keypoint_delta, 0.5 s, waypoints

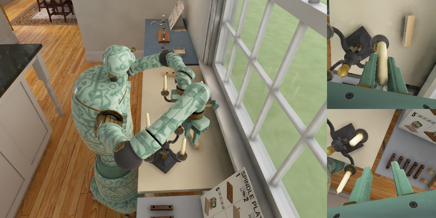R 109 631 528, 0 100 0, 62 0 -79, 34. L 92 739 791, -3 100 -3, 100 3 4, 18. Base. Camera 1023, 0 68 74, 100 0 0

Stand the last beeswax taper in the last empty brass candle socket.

R500500500 L500503495495499500504499500 B500500500
